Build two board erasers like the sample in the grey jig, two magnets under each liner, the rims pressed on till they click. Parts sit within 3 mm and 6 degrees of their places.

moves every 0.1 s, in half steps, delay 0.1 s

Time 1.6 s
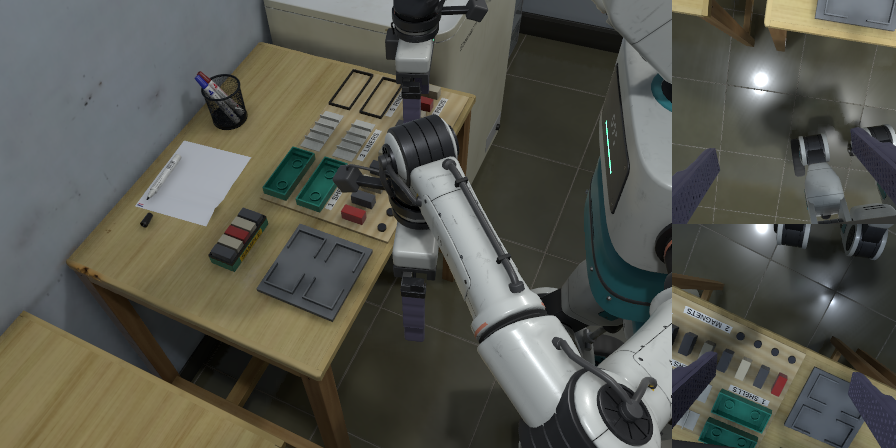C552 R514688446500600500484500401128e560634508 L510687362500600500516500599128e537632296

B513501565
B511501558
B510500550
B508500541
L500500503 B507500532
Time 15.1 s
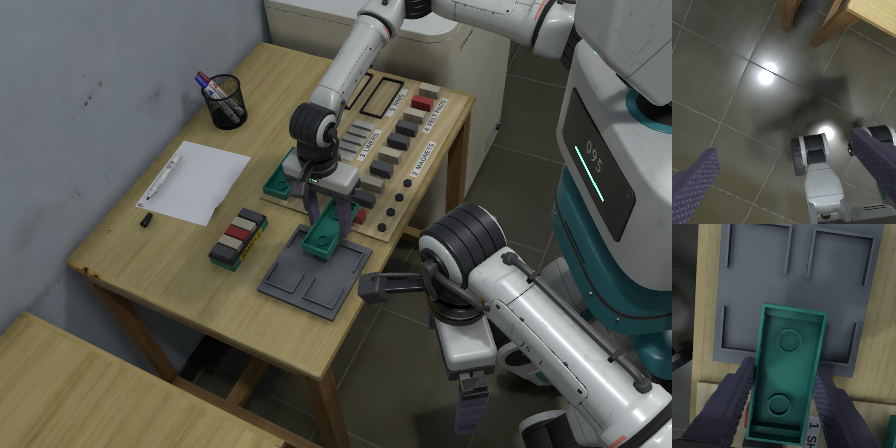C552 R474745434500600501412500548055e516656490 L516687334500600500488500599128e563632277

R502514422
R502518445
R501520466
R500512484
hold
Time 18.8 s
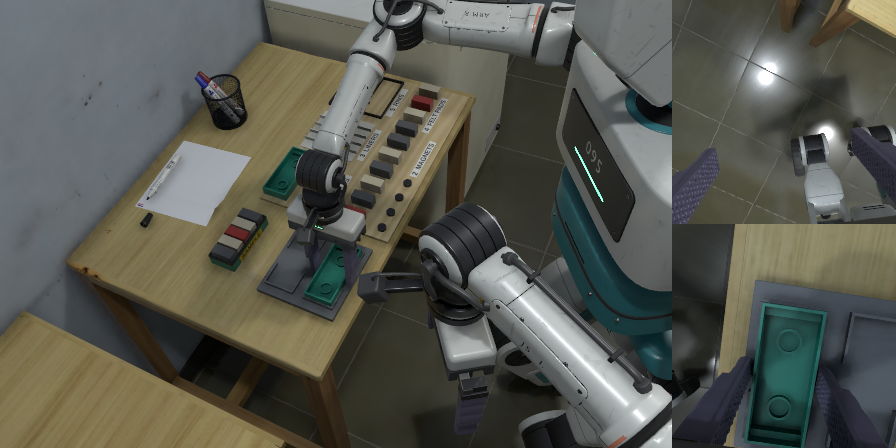C552 R474753418498600493412501547063e513662483 L516687334500600500488500599128e563632277

R492450519
R482462552502500499500
R472476578503500498505
R468486592e520488542
R465492598503500500500
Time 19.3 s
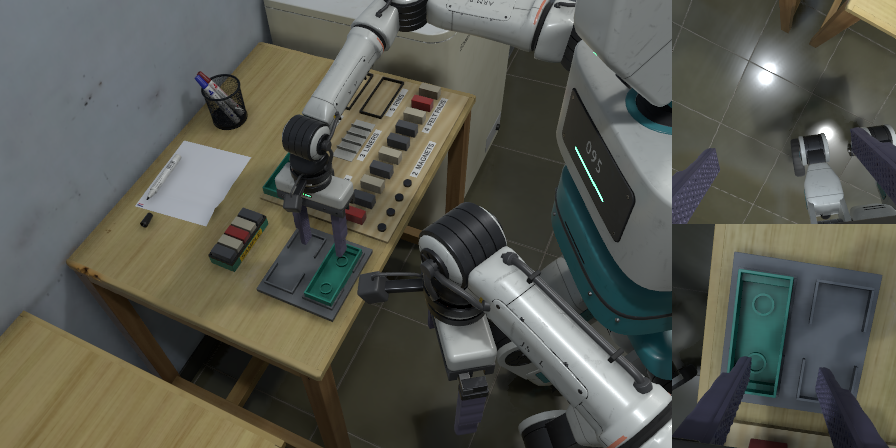C552 R469744431499600494412502547066e515658490 L516687334500600500488500599128e563632277

R465496601
R465500601503500498500
R464500600
R464502600503500500500
R464506600504500502500
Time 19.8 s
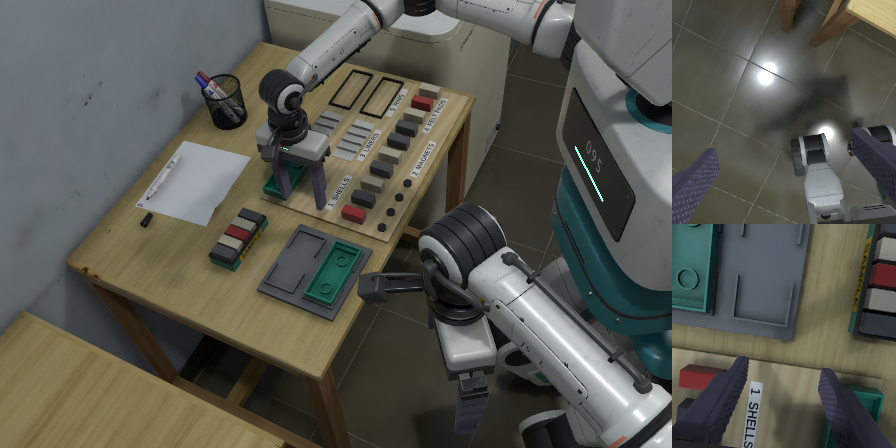C552 R460743459500600496412502547068e521658500 L516687334500600500488500599128e563632277

R466510596504500499500
R469512590504500499500
R474514574
R481520550503502500500
R488516527
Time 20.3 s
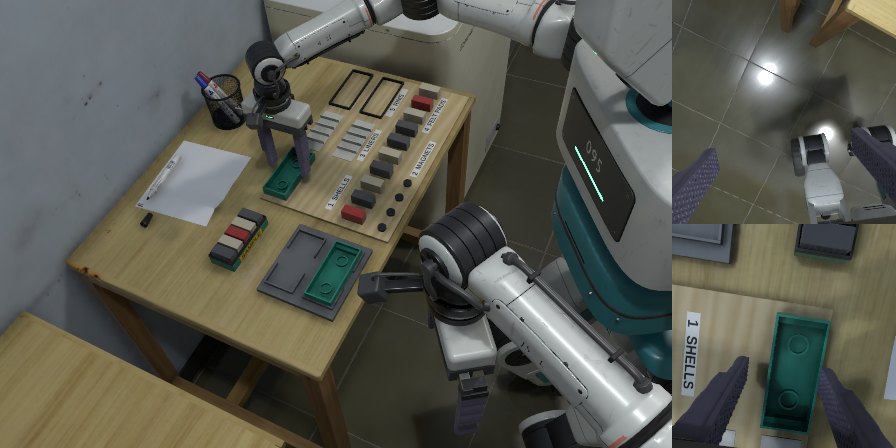C552 R451747484500600499412501547068e522663502 L516687334500600500488500599128e563632277

R496508511503500500500
hold
hold
hold
R500518500
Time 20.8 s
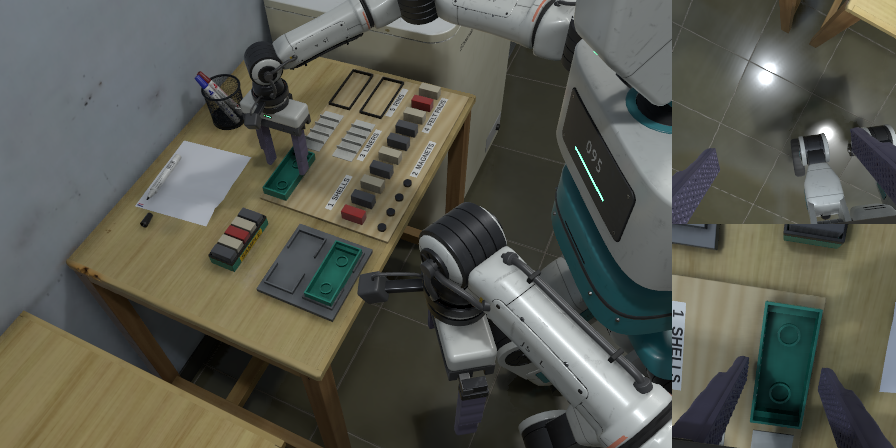C552 R451748485500600500412500547068e522664502 L516687334500600500488500599128e563632277

R500536500501500502500
R500532500
R500518500
R500506500
hold
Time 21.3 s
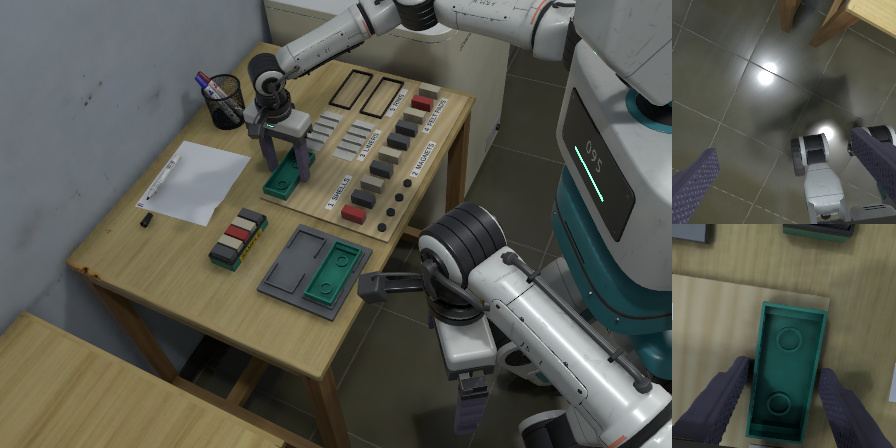C552 R451755485500600500412499547068e521666501 L516687334500600500488500599128e563632277

R500500500500500500484
hold
hold
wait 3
R500496497
R502470483
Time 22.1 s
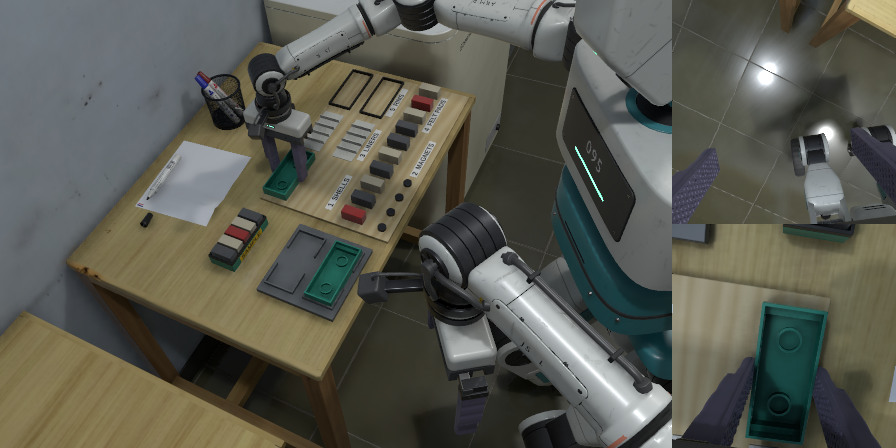C552 R451755485500600500412499547055e521666501 L516687334500600500488500599128e563632277

R503442465e500464500 Le502500499
R506438439
R507452418
R508468407
R509480404
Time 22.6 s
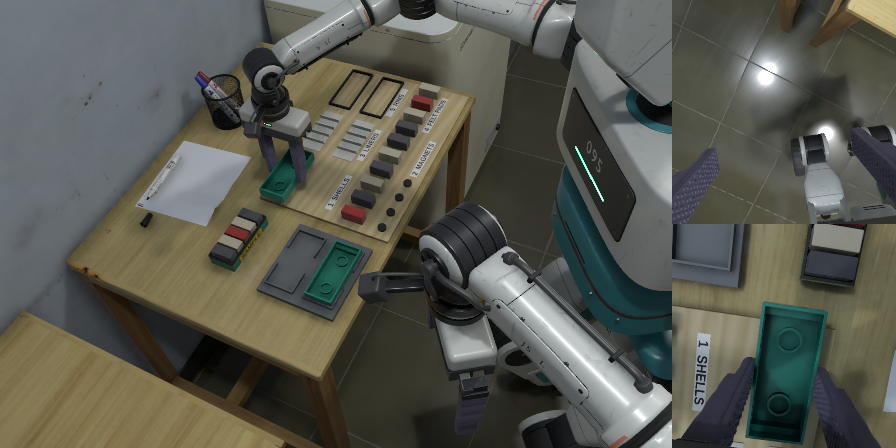C552 R452743472499600500412499547055e520659499 L516687334500600500488500599128e564632277

R510490403
R509498401
R508506400
R508516403e478500443
R506528414
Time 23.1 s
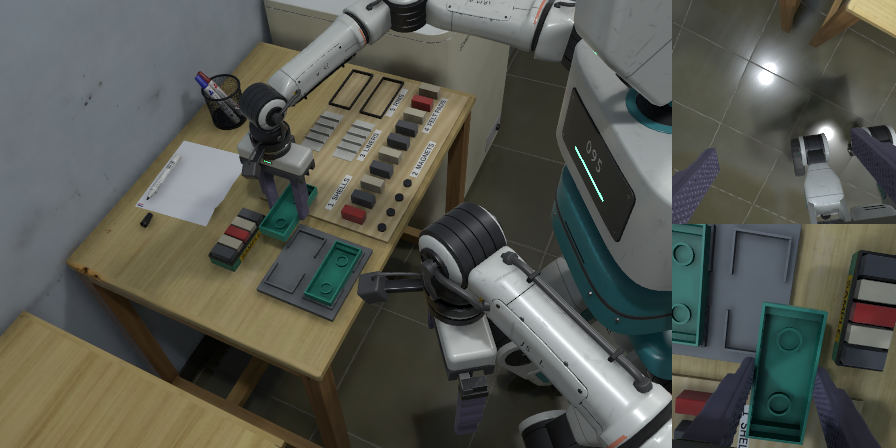C552 R454741442500600501412499547055e513658484 L516687334500600500488500599128e563632277

R506536429
R506540452
R503536478
R501520492
hold
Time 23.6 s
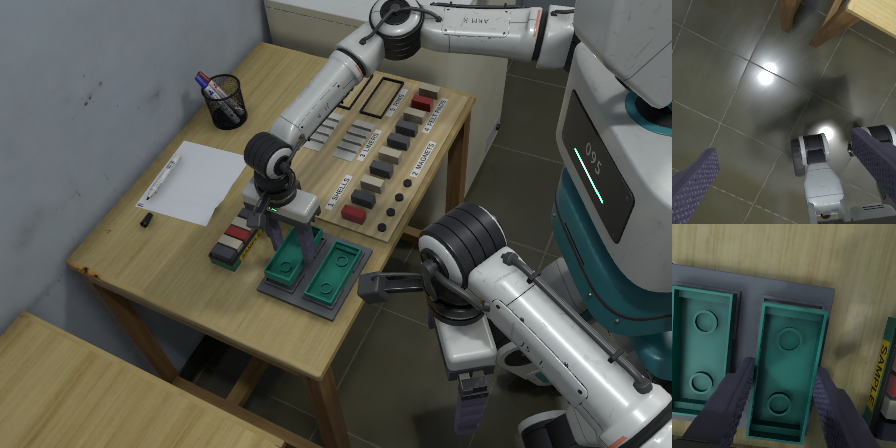C552 R456751428500600501412500547055e510663475 L516687334500600500488500599128e564632277

R500500500
hold
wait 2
R498502501
R498508501
R500512500
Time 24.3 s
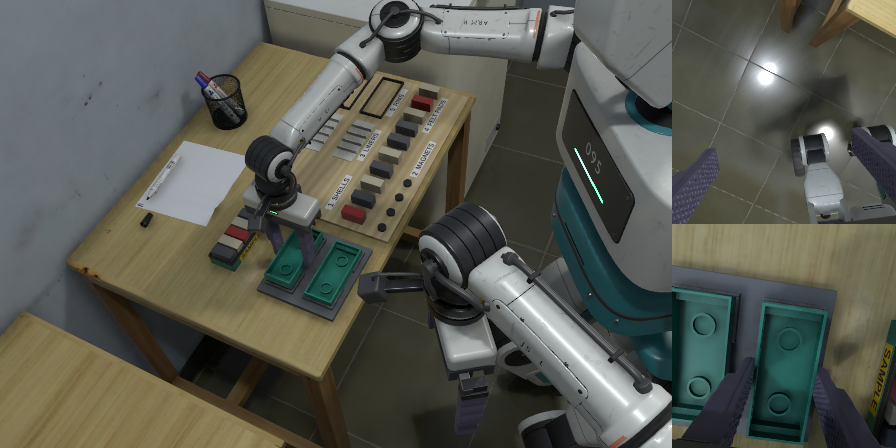C552 R455751428500600500412499547055e510663475 L516687334500600500488500599128e564632277

R501512502
R501516502
hold
hold
hold
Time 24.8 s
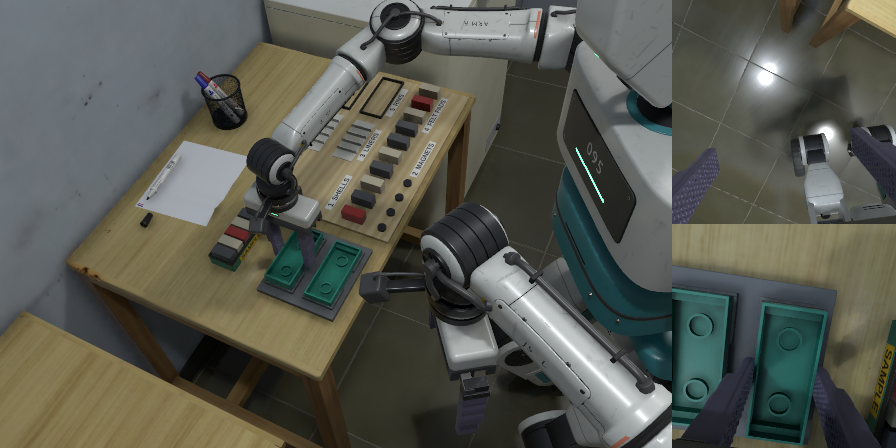C552 R455752428499600501412498547055e510663475 L517687334500600500488500599128e564632277

R501502502
R501494502
R500492500499500498500
R500494500499500498500
R500498500
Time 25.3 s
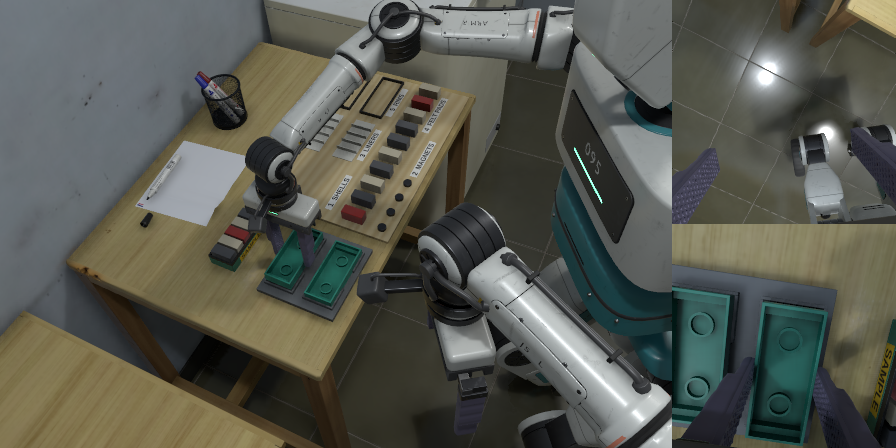C552 R455751428500600500412500547055e510663476 L516687334500600500488500599128e564632277

hold
R500506500
R500510500
R500512500
R500514500
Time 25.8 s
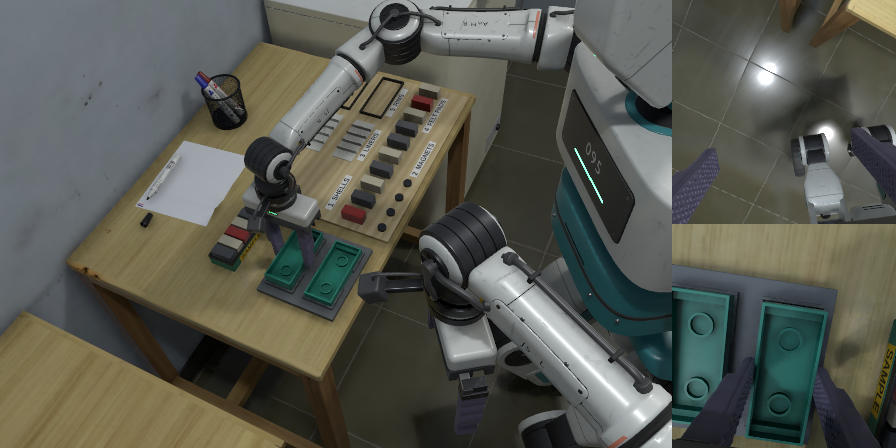C552 R455752428500600500412500547055e510664475 L516687334500600500488500599128e564632277

hold
hold
R502496499
R500482500
R500478500
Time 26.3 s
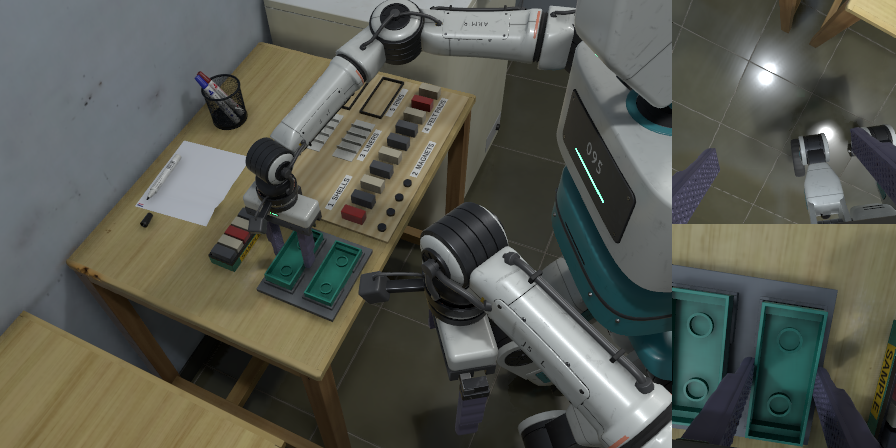C552 R456752428500600500412500547055e510664476 L516687334500600500488500599128e564632277

hold
R500502500
R498510501
R500508500
hold
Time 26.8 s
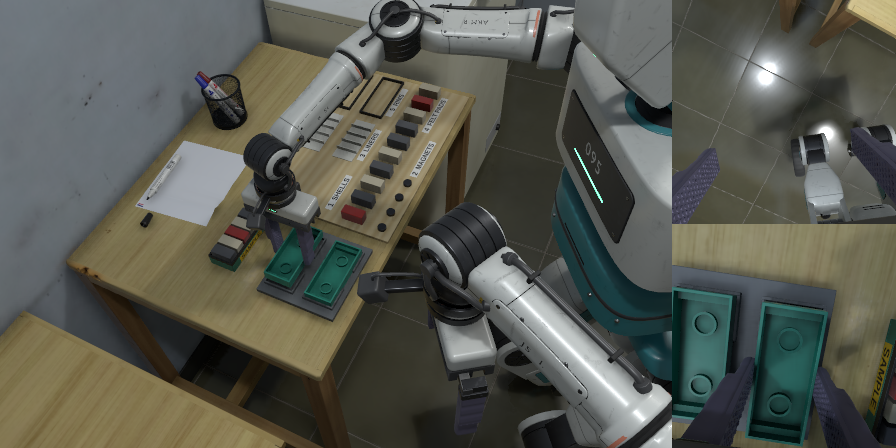C552 R456751428500600500412500547055e510663476 L516687334500600500488500599128e564632277

hold
R500502500499500498500
R500506500
R500510500
R500512500
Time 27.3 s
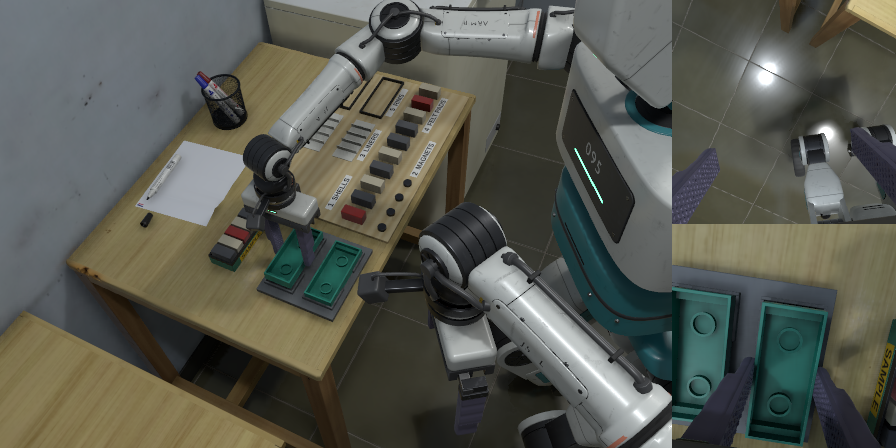C552 R456752428501600499412501547055e510664476 L516687334500600500488500599128e564632277

R500512500
R500510500
R500506500
hold
hold
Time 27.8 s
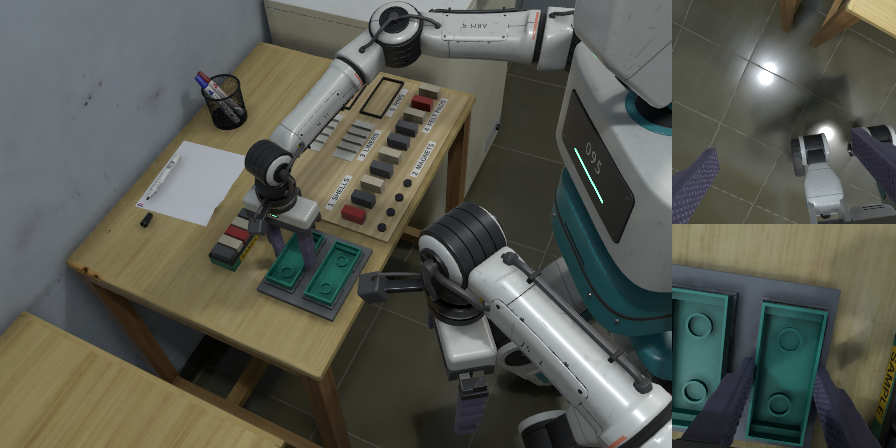C552 R456754428501600499412501547055e510665475 L516687334500600500488500599128e564632277

R499502498500500500510
R499502498500500500508
R500502500
hold
hold
hold
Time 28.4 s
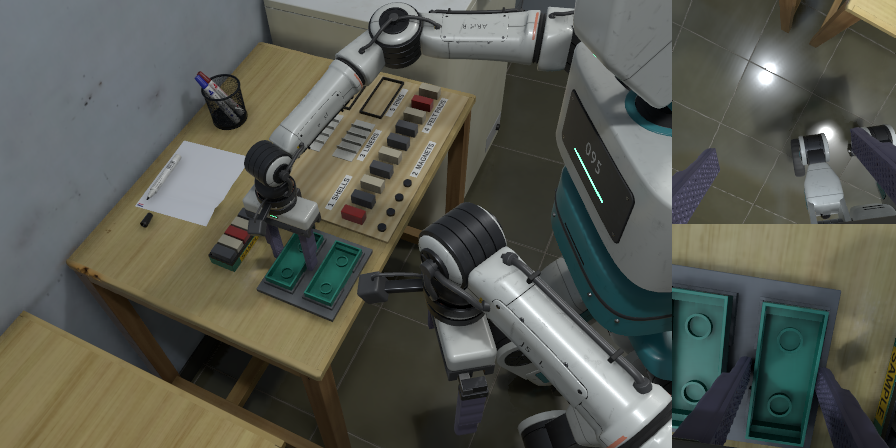C552 R456754428501600499412501547063e510665475 L516687334500600500488500599128e564632277

R500488500
R500466500
R518454506
R549462520
R573476532500500500465
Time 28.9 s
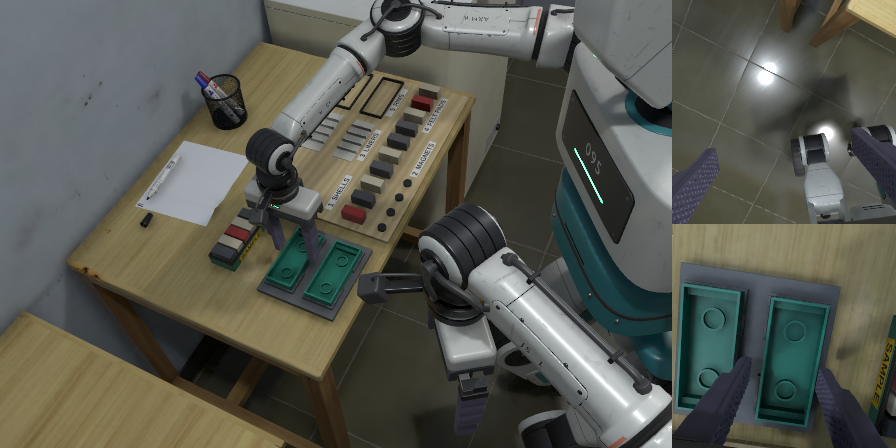C552 R459747429501600499412501547063e511662478 L516687334500600500488500599128e564632277

R588488535
R595496537e536476571
R596502539502502499500e540484570
R594506538e542494566
R588512535e540500558
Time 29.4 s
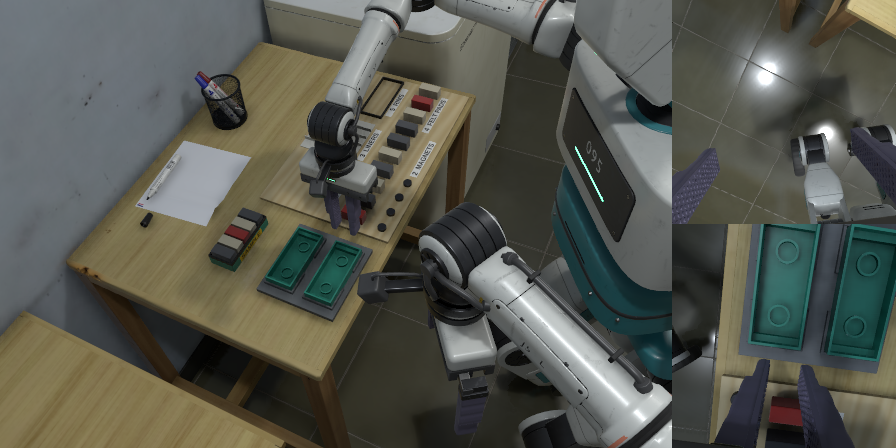C552 R484745439500600500412500548028e520655499 L516687334500600500488500599128e563632277

R571516529e531500539
R549518520e521506527
R526516510500500500500
R511508504
hold
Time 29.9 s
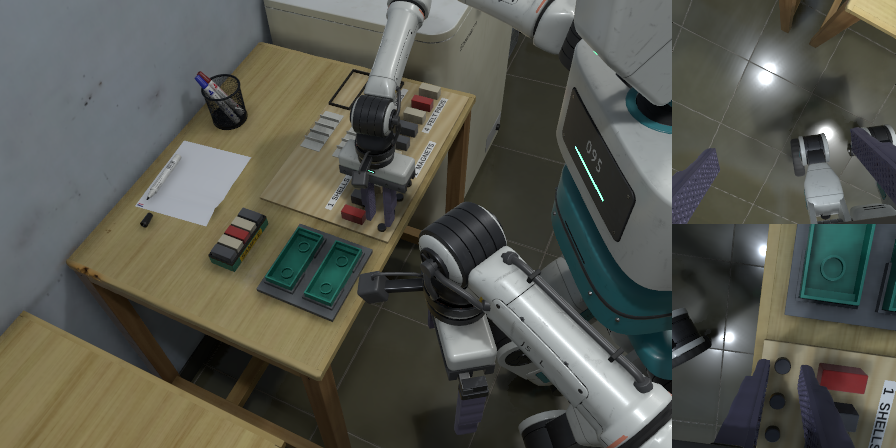C552 R498749445499600499412500548028e528656509 L516687334500600500488500599128e564632277

hold
hold
R500520500
R500536500
R500532500
R500518500
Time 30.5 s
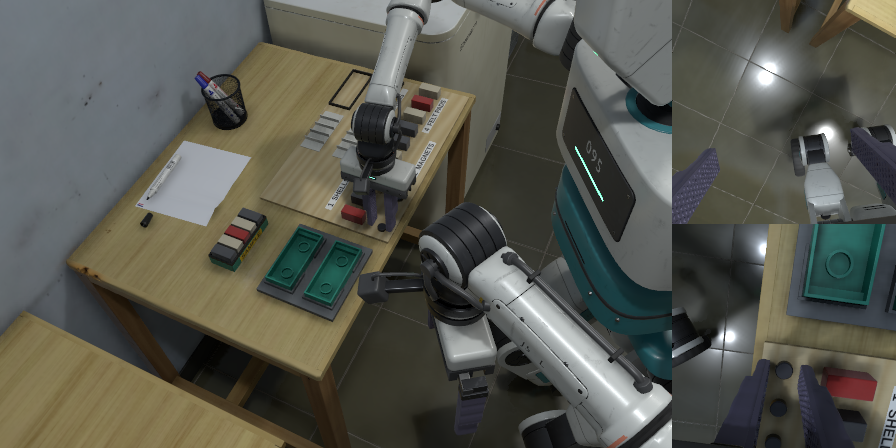C552 R498754445500600500412500548028e528658509 L516687334500600500488500599128e564632277

R500508500
R500502500
hold
R500500500500500500486
hold
hold
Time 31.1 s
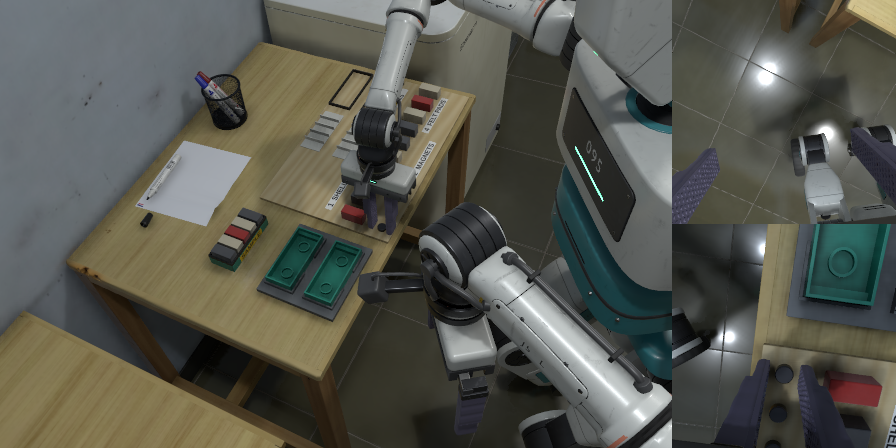C552 R498755445500600500412500548022e527659508 L516687334500600500488500599128e564632277

hold
R499494498
R486472485
R469452471
R453456453
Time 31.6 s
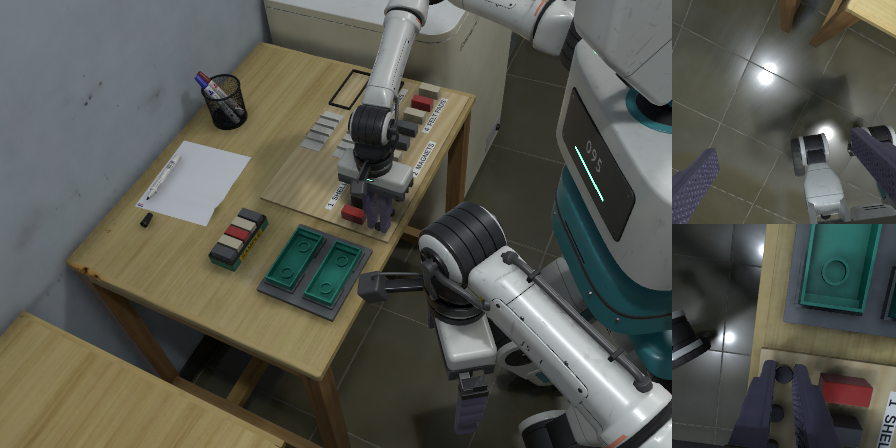C552 R496751443500600500412500548017e527658508 L516687334500600500488500599128e564632277

R442470442e458484436
R438488440
R441500444
R458510459
R473514473
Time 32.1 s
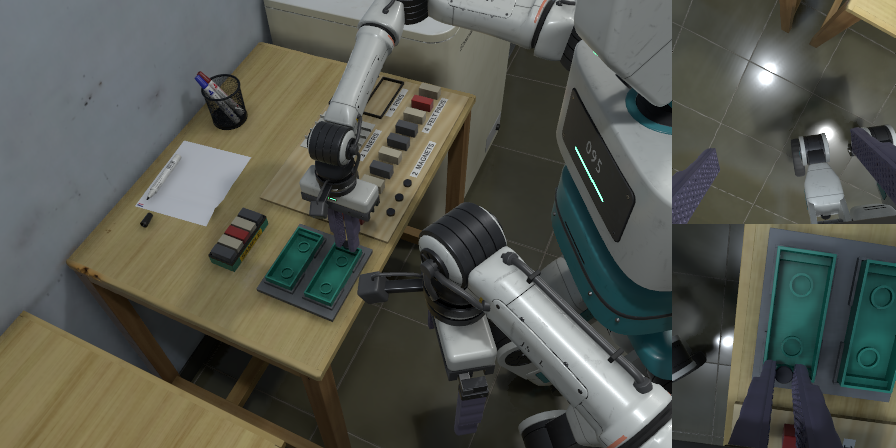C552 R480747427501600500412501548017e515656489 L516687334500600500488500599128e563632277

R487510487
hold
R498500501
hold
R500502500
R500514500500498500500
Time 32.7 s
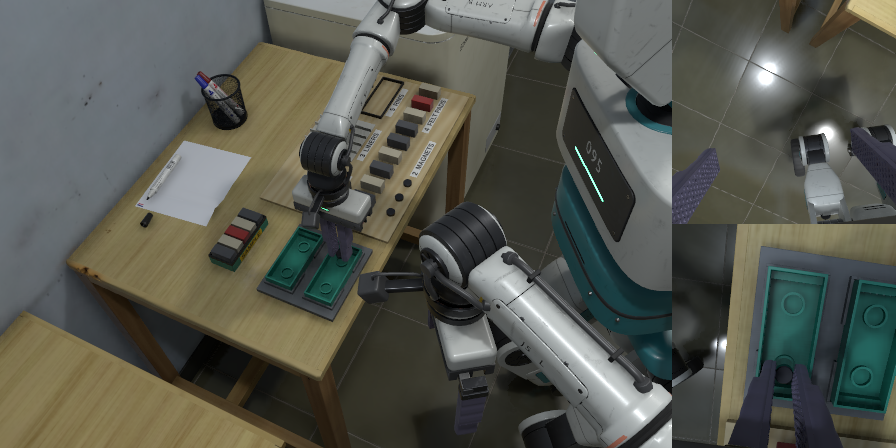C552 R478748425500600500412500548017e514657487 L516687334500600500488500599128e563632277

R501524502
R500522500
R500516500
R500510500
R500506500
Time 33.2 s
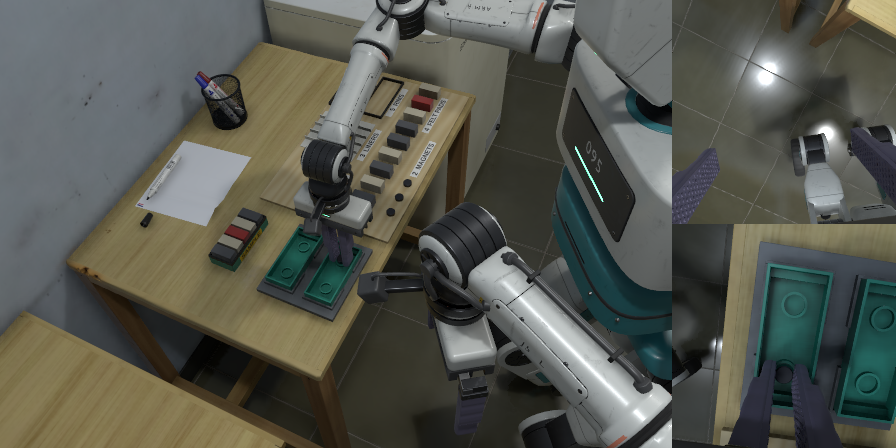C552 R478753426500600500412500547017e514660487 L516687334500600500488500599128e564632277

R500504500
hold
hold
R500502500500500500509
hold
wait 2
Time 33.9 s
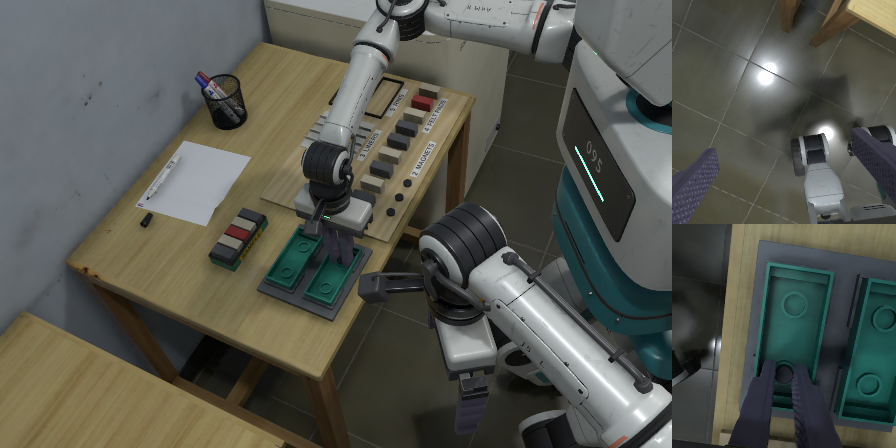C552 R478753426500600500412500547017e514660487 L516687334500600500488500599128e564632277

hold
hold
R500488500
R500470500
R511460511
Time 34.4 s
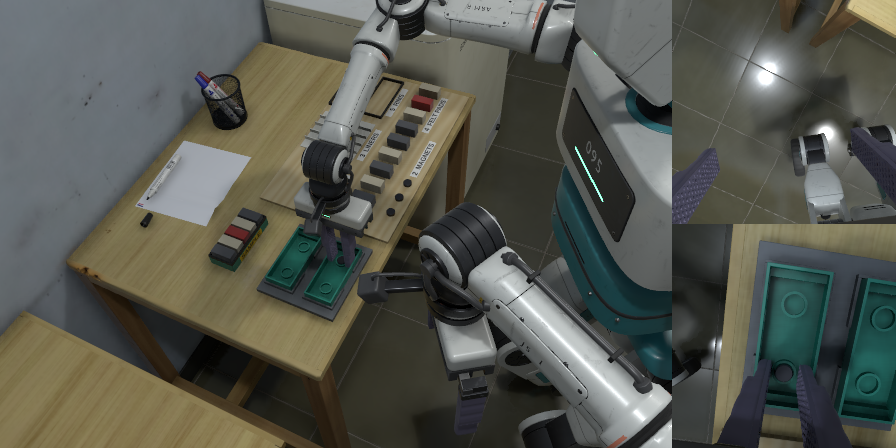C552 R478751425500600500412500547026e514659487 L516687334500600500488500599128e564632277

R529468533
R544480552502500499503
R553490565e538486564
R557498567e545486567
R559504566e549496566
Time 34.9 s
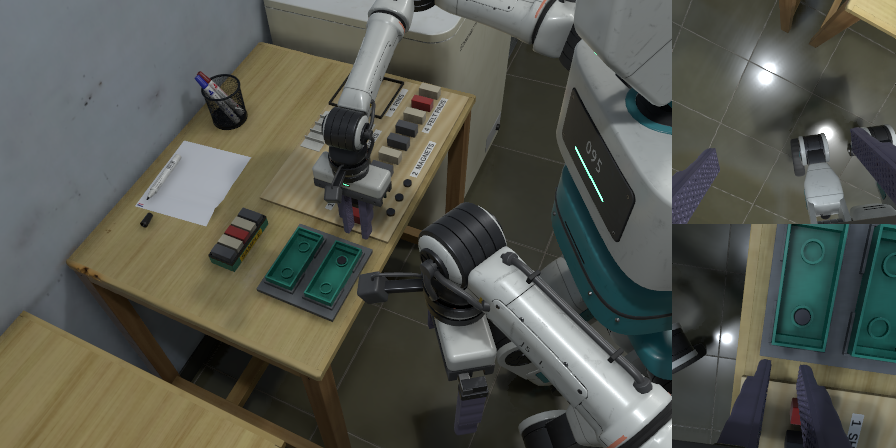C552 R490745440500600500412500547029e523654503 L516687334500600500488500599128e564632277

R555510564
R551516559500502500500
R543522548
R526524530
R512520516
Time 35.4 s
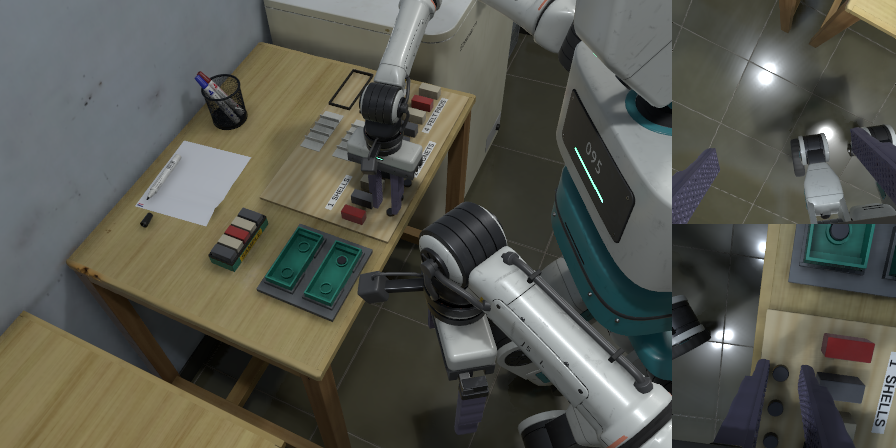C552 R502749453499600500412499547029e535657516 L516687334500600500488500599128e564632277

hold
hold
R500500500
hold
R500506500
R500514500
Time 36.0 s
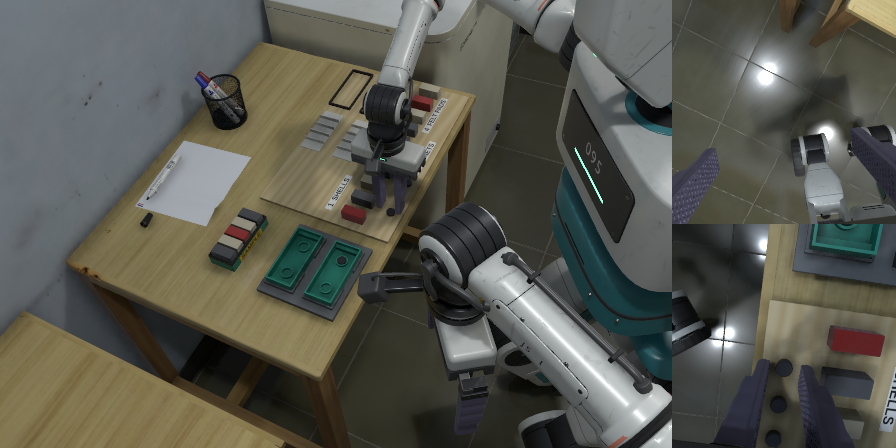C552 R503752454500600500412500547029e536658517 L516687334500600500488500599128e564632277

R500518500
R500516500
R500510500
R500504500
R500502500
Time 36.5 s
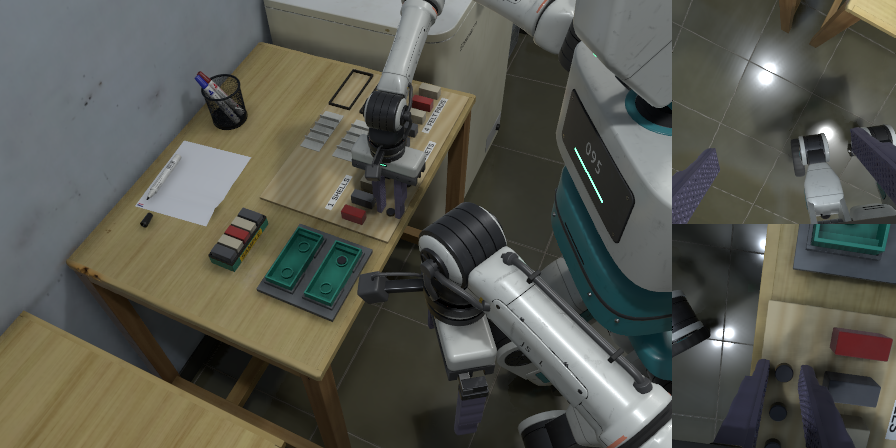C552 R503755454500600500412500548029e535659516 L516687334500600500488500599128e564632277

R500500500500500500485
R500500500
hold
hold
hold
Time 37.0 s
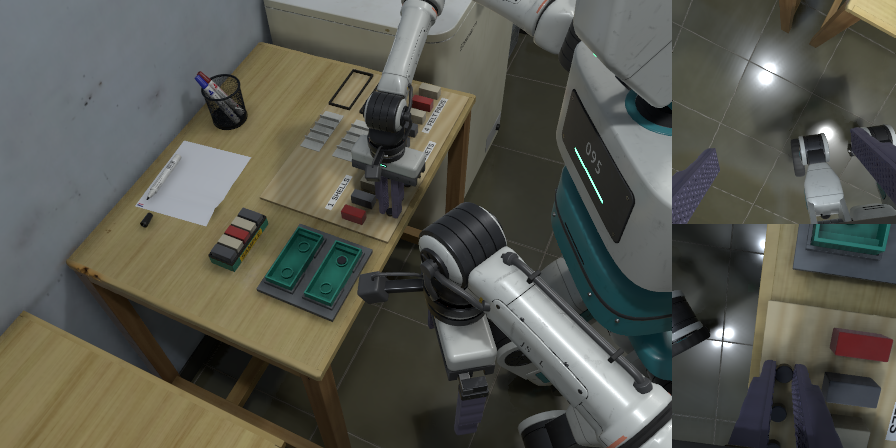C552 R503755454500600500412500548017e535659516 L516687334500600500488500599128e564632277

hold
R498496497
R486476478
R470454458
R453456437
R444470425e441482432
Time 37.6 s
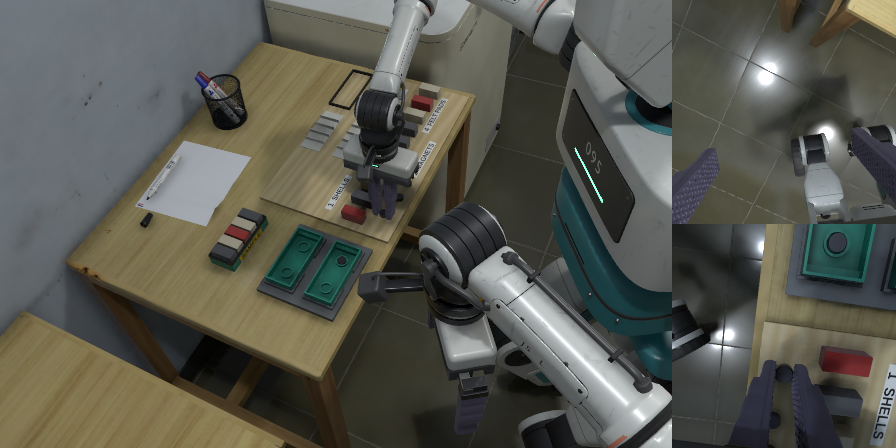C552 R497748446499600500412499548017e529656510 L516687334500600500488500599128e564632277

R440482420e441486422
R440490420e447496419
R439494418e452502413
R439498418
R442504423498498501500
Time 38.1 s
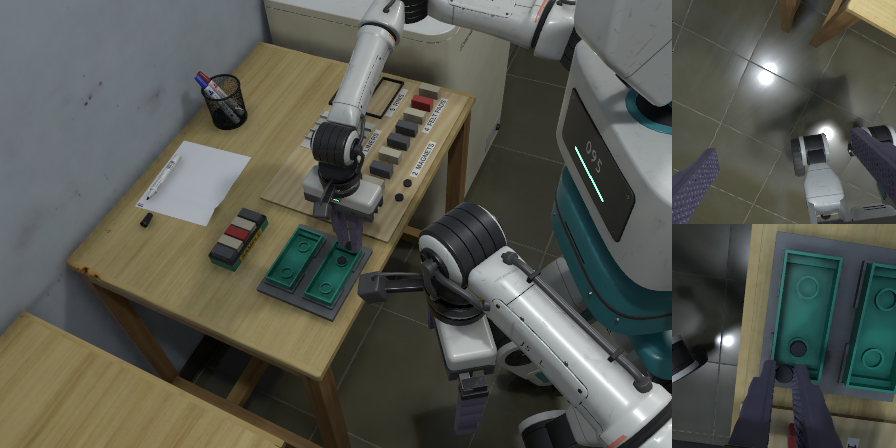C552 R479745423500600501412500548017e514655486 L516687334500600500488500599128e564632277

R449508431
R461514450
R475516469
R489510486
hold
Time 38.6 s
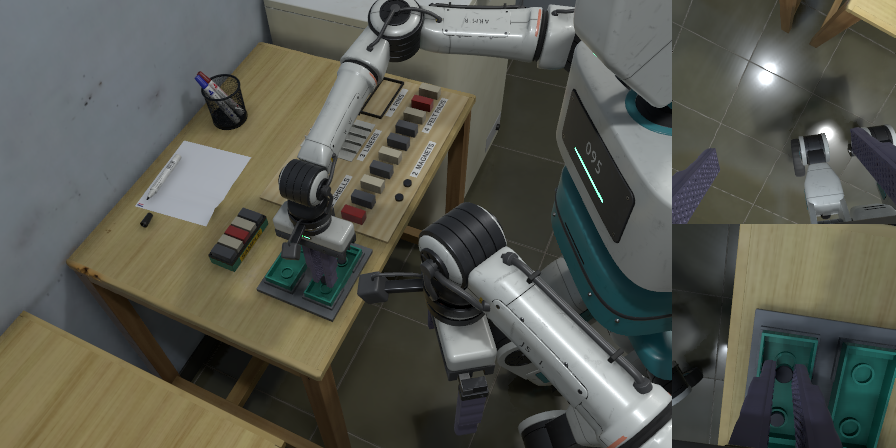C552 R471748411500600500412500547017e510659472 L516687334500600500488500599128e564632277

R498500501
hold
hold
hold
R498514501
R498526501
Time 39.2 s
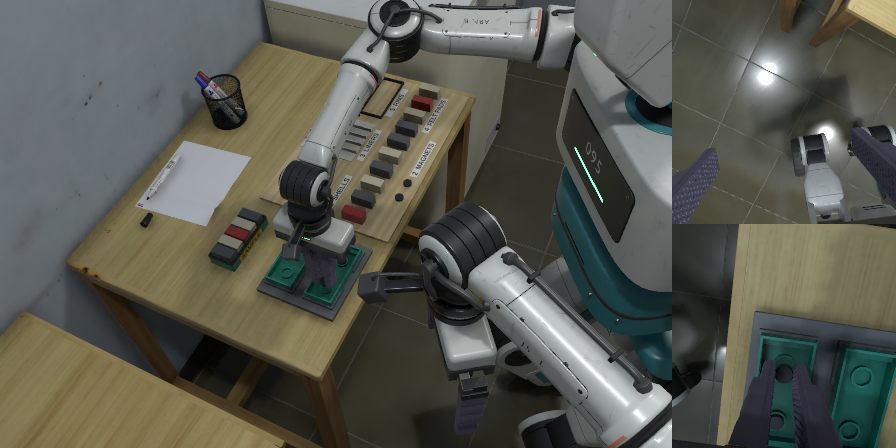C552 R470749411500600500412500547017e509660471 L516687334500600500488500599128e564632277

R500524500
R500516500
R500510500
R500506500
hold
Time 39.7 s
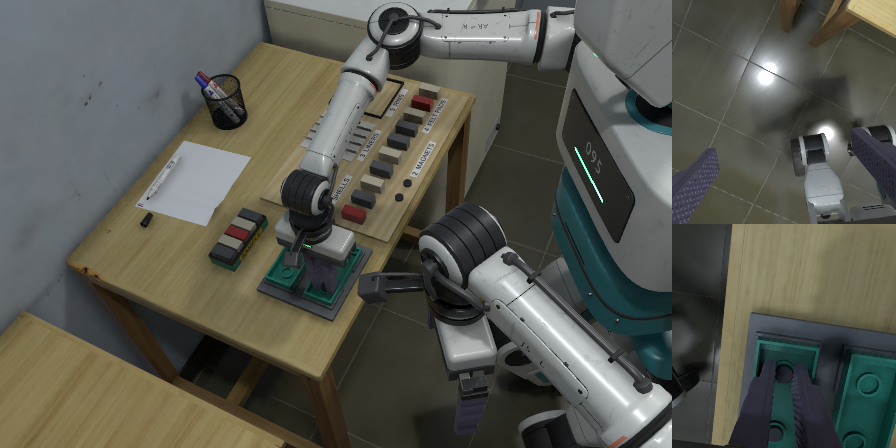C552 R470753411500600500412500547017e509662471 L516687334500600500488500599128e564632277

hold
R500502500500500500509
hold
hold
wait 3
R502488499
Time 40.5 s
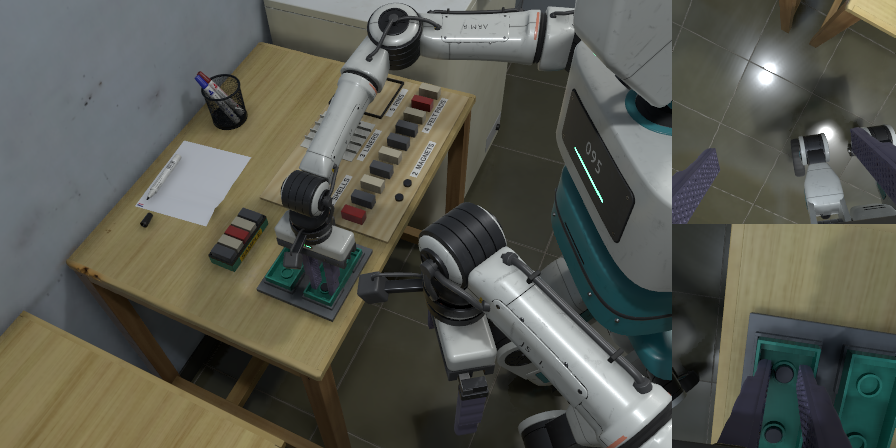C552 R470754411500600500412500547026e509663471 L516687334500600500488500599128e564632277

R500470500
R510460515
R529466541
R544476562500500500503
R551486575
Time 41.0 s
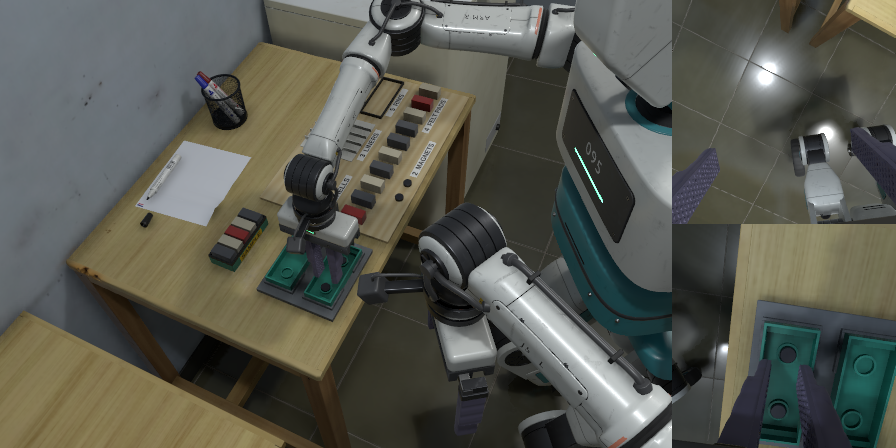C552 R475746417499600500412499547026e512657482 L516687334500600500488500599128e564632277

R556494578
R557498580500502497500e541486582
R557500580
R556502581
R557506582
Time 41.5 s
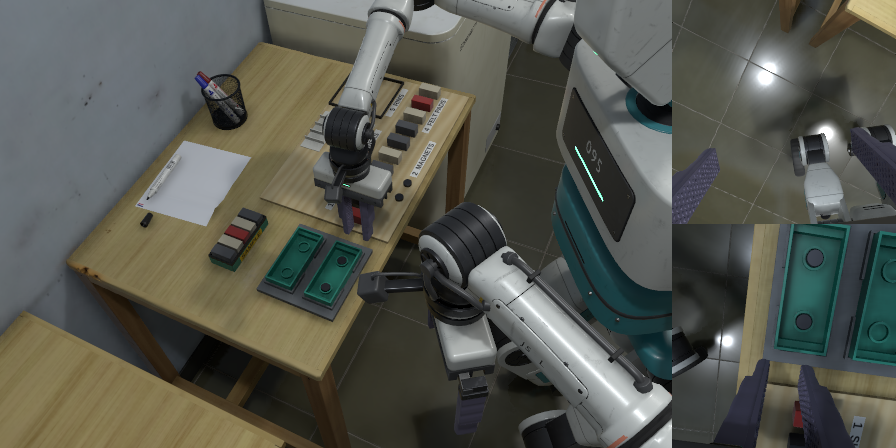C552 R489744437499600499412500547029e522654501 L516687334500600500488500599128e564632277

R557508580
R555514576
R551518572
R540522558
R527524537
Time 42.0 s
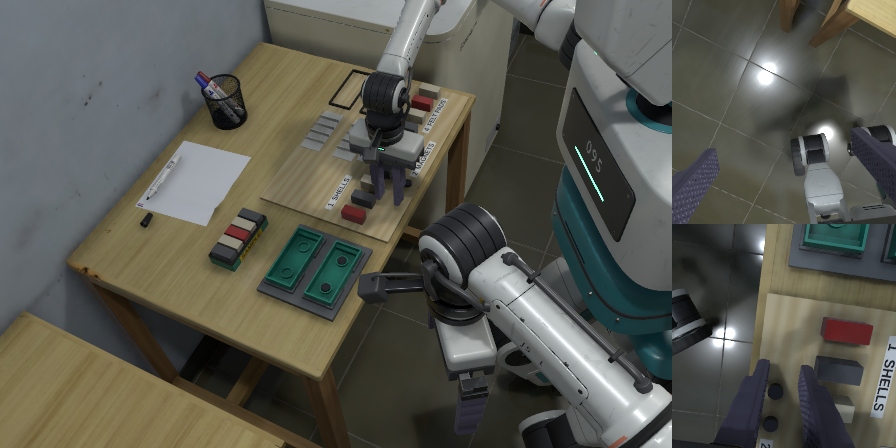C552 R505748460500600499412500547029e544659523 L516687334500600500488500599128e564632277

R515520519
hold
R501502502
hold
hold
R500510500
